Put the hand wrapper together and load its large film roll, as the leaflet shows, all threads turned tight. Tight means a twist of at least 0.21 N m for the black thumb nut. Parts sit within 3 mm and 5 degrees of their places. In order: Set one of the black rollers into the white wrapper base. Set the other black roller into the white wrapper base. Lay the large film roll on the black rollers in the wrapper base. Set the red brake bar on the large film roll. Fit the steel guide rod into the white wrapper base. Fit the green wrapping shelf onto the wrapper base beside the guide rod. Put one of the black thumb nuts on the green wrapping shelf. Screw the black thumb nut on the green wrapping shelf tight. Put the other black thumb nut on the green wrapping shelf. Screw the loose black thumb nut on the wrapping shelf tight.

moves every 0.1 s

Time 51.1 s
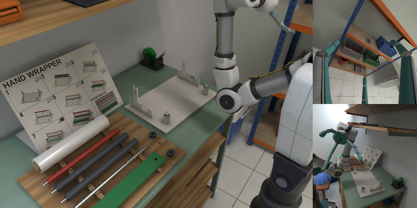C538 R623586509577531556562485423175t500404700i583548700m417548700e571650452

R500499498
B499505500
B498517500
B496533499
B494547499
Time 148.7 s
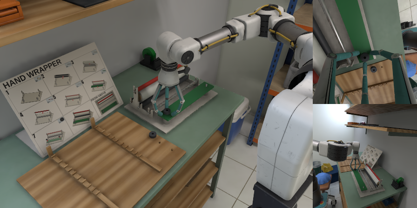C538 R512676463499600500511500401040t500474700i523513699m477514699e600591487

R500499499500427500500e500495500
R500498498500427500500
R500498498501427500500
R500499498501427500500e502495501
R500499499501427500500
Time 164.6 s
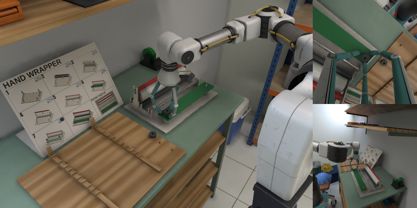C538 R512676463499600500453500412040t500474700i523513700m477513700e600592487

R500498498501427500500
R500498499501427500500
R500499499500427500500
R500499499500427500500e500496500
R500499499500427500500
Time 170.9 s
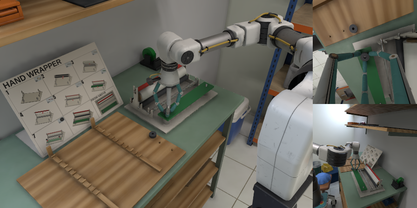C538 R512676463499600500490500599029t500479699i518511699m482510699e601598486

R500499499501431500500t500496500i503501500m497502500
R499498499500431500500t500499500
R500499499500431500500t500499500i503502500m497501500
R500499499500430500500t500499500i502501500m498501500e501493501
R500499498501430500500t500498501
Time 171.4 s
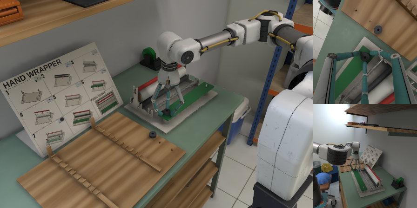C538 R512677463499600499413500549037t500475699i522513699m478512699e601596487

R500499498501430500500m499501501
R500499498501430500500i501500500
R500499499501430500500e500495500
R500499499501430500500
R500498499501430500500
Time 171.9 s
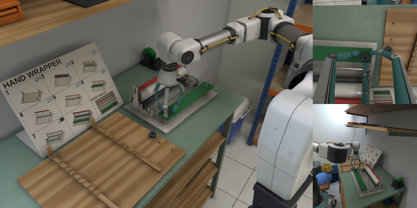C538 R512676463499600500410499456040t500474700i523513699m477513700e600593487

R500499499500430500500e502493501
R500499499500430500500
R500499499501430500500
R500499498501434500500
R500499498501452500500
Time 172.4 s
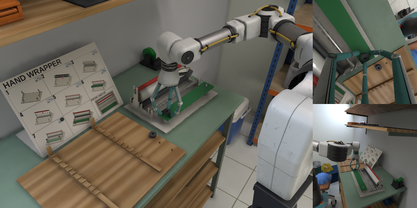C538 R512677463499600500484500401040t500474700i523513699m477513700e600591487

R500499498500472500500
hold
hold
hold
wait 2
R500498499500501500500t500506500i496498500m505497500
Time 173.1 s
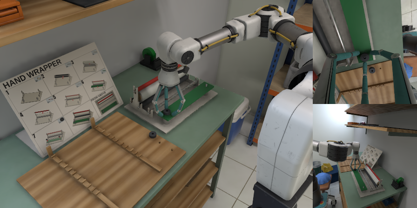C538 R512677463499600500509500400040t500474700i523513699m477513700e600591487

hold
R500499499500502500500t500506500i496498500m505497500
R500499499501503500500i496498500m503498500
R500499498501505500500t500506498i493496498m508495497
R500499498500510500500t500510496i489494496m513492495e500498500
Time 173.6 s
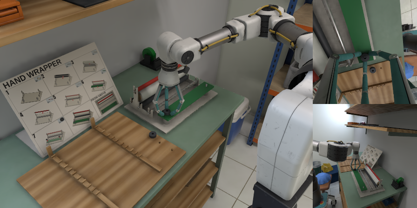C538 R512676463499600500506500400027t500481700i517510699m482511700e600591487

R500499498500526500500t500508497i492496497m510493496
R500498499500542500500i491496497m511493496
R500498498500553500500t500511497i487494496m514490495
R500498498500555500500i486494495m515490494
R500498498500551500500e502502500
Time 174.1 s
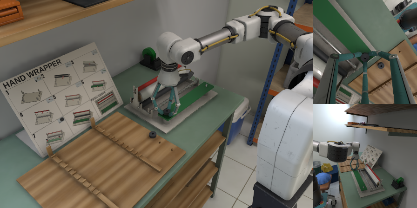C538 R512677463499600500455500411025t500482699i517509699m484510699e600592487

R500498498500544500500i486494495
R500498499500530500500
hold
Rm514489494
hold
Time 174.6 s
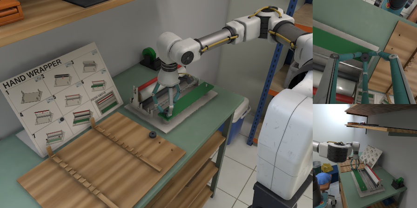C538 R512677463499600500423500436025t500482699i517509699m484511699e600592487

hold
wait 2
Ri485494495m513488495
hold
hold
R500497498500522500500
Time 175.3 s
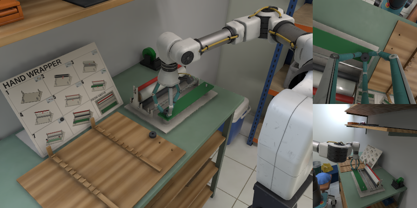C538 R512677463499600500423500436025t500482699i517509699m484510699e600592487

R500497498500544500500
R500498499500559500500e502505500
R500498499500559500500
R500498499500543500500
hold
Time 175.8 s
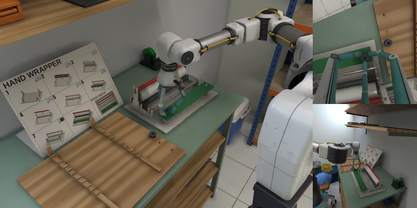C538 R512677463500600500400500499025t500482699i517509699m484510699e600594487

hold
hold
hold
hold
R500497499500523500500t500512496i484494494m514488494
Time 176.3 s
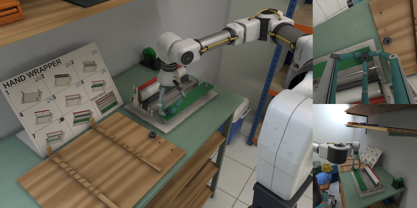C538 R512677463500600500400500504025t500482699i517509699m484510699e600594487

R500497499500544500500t500514496i482492494m516487493e502502500
R500498499500559500500t500512496i484494494m514488494
R500497499500558500500t500511497i485494495
R500497499500543500500t500513496i483493494m515487494
Rt500515495i480491493m518486492
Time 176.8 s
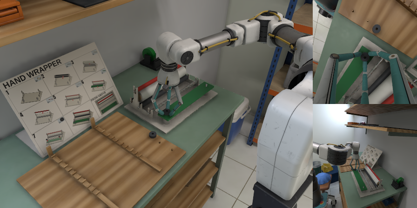C538 R512677463500600500425500566024t500482699i517509699m484509699e600596486

Rt500516495i479491492m519486492
Rm518486492
Rt500515495i480492493
hold
R501498499500512500500i481492493m517487492e503496501
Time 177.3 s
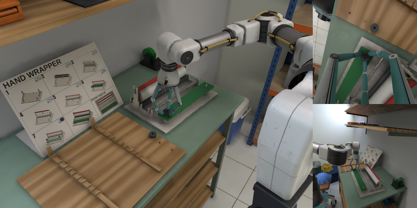C538 R512677463500600500428500570024t500482699i516509699m484509699e600596486

R501498499500534500500
R500497499500551500500
R500497499500560500500
R500497499500551500500t500516495i479491492m518486492
R500497499500533500500
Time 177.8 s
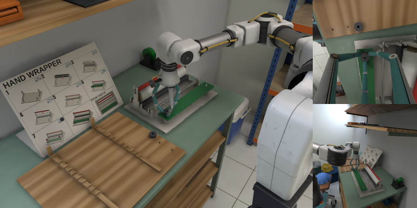C538 R512677463500600500484500599024t500482699i517509699m484509699e601597486

hold
hold
hold
Rt500515495i480492492m517486492
R501497499500504500500
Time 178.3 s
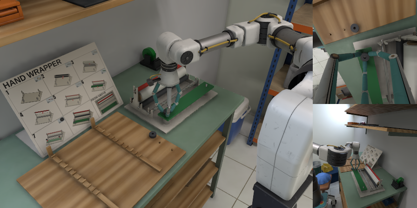C538 R512677463500600500493500600024t500482699i516509698m484509699e601598486

R501497499500523500500e501500500
R501497499500544500500
R501497499500557500500t500516495i479491492m518485492
R501497499500558500500e503503500
R501497499500542500500
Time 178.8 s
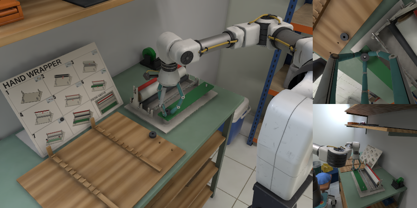C538 R512677463499600500550501587024t500481699i517508698m484509699e601599486

R500497499500524500500
hold
Ri479493493
hold
hold
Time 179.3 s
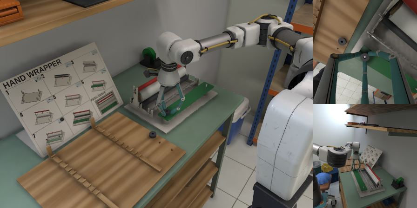C538 R512677463499600499561501579024t500482699i517508699m484509699e601599486

R500498499501496500500t500508498i490497497m509493497
R500498499501489500500t500499500i500499500m501500500
R500498498501471500500i501500500m499500500
R500499498500454500500t500499500i501501500m499501500
R500499498500440500500t500499500i502501500m499501500e501494501
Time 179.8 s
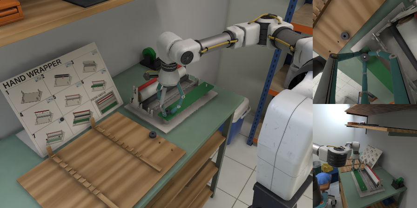C538 R512676463499600500532500595028t500479699i518509699m482510700e601599486

R501499498500434500500t500498500i502502500m499502500
R501499499500432500500t500495500i504503500m496503500
R500499498500432500500i503503500m496502500
R500499499501431500500e501493501
R500499498501431500500t500499500
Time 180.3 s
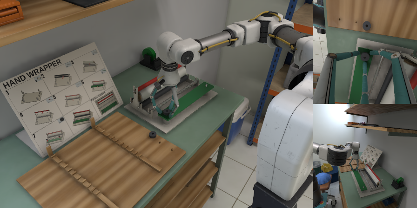C538 R512676463499600500442500582039t500474699i522512699m478513700e601597486

R500499498501431500500i501501500m499500500
R500499498500431500500
R500499499500431500500e502493501
R500499499500431500500
R500499499501431500500
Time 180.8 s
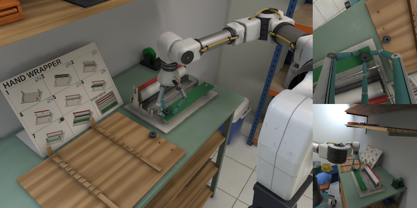C538 R512677463499600500400499501040t500474699i523513699m477513700e600594487

R500499498501431500500
R500499498501431500500e499494500
R500499499501431500500
R500499499501431500500
R500499499500431500500
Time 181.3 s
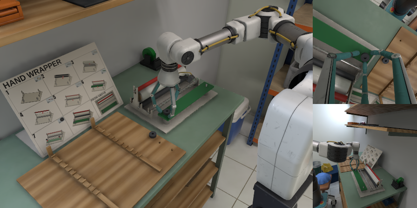C538 R512677463499600500442500419040t500474699i523513699m477513700e600592487

R500499499500431500500e502494501
R500498498500435500500
R500498498501452500500
hold
hold
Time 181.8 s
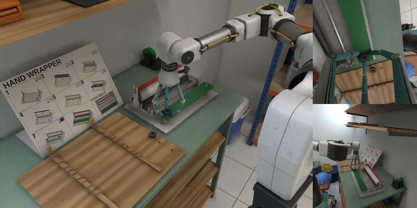C538 R512676463499600500507500400040t500474699i523513699m477513700e600590487

R500499499500496500500
hold
hold
hold
R500499498500501500500t500505500i496498500m505497500
R500499498500502500500
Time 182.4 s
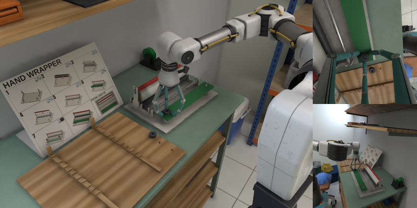C538 R512677463499600500509500400038t500475699i522513699m478512700e600590487

Rt500505500m505497500
R500499499500503500500t500504500i496498500m503498500
R500499499500505500500m501500499
R500499499500510500500t500503499i496498499m506497498
R500499499500526500500t500507497i492495497m512493496
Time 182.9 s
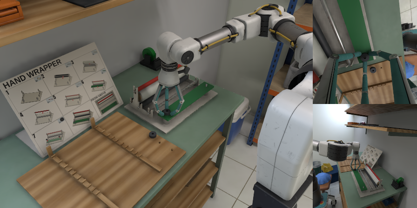C538 R512677463499600500503500400028t500480699i517510699m482511699e600590487

R500499498500542500500t500508497i491495497m512492496
R500499499500553500500t500509497i488495496m513490495e502503500
R501498499500555500500t500510497i485495495m513488494
R501498498500551500500t500512496i482496494m514485493
R501498498500544500500t500514496i479496493m515482493
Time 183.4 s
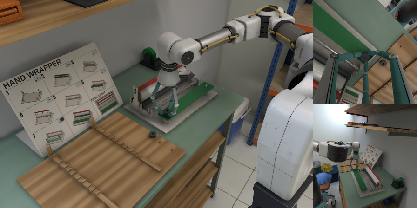C538 R512677463499600500443499418024t500482698i518506698m487513699e600592487

R501498498500530500500t500515495i476496492m516480492
Rm515479491
Ri475497492m514477491
R500498498i475498492
Ri475499492m514476491
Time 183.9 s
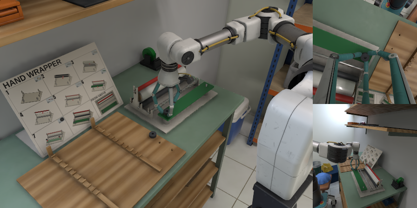C538 R512677463499600500424499435023t500482698i518506698m487513699e600593487

hold
R500498498500510500500i474500492m513475491
R500498498500527500500e501500500
R500498498500541500500i474501492m513474491
R500498498500547500500i474502492m512473491
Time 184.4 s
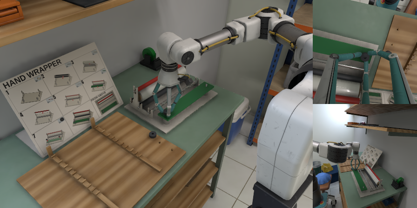C538 R512677463499600500412499453024t500482698i518506698m487513699e600593487

R500498498500540500500
R500498500500527500500t501515495i476505493
hold
hold
hold
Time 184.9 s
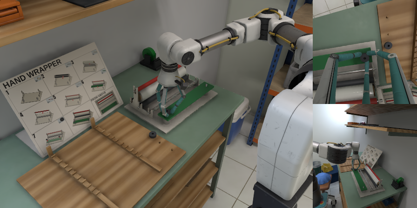C538 R512677463499600500401499486023t500483698i516503698m488516699e600594487

hold
R500498501500500500500t501511497i485499496m513482494
R500498501500499500500t500504499i494502499m503492499
R500498500500496500500t500499500i500501500m499500500
R500498500500493500500t500499500i500502500m497500500
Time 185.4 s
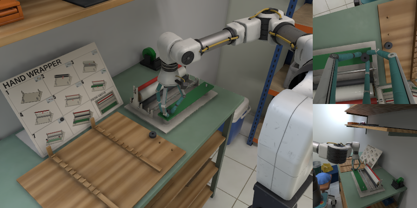C538 R512677463499600500401499484026t500481698i519503698m489518699e601594487

R499499499500489500500t500498500i500502500m496500500
R499498499500487500500t500498500i500503500m497500500
R499491499500488500500t500494500i503505500m494501500
R499483498501491500500t500495501i504509501m493499501e500489501
R496474493501491500500t500496501i504508501m493497501e497483501
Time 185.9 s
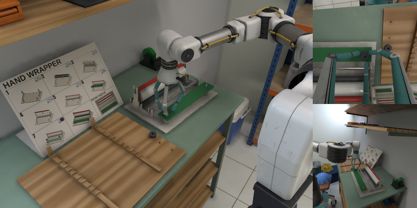C538 R512674463499600500405499469038t500475699i523510699m480517699e600593487

R491469485500488500500t500498501i502505501e490483500
R480474470500480499500m498498500e473489496
R470485457500472499500t500499500e461494493
R466501451500469499500t500499500m499499500
R467514453500471499500
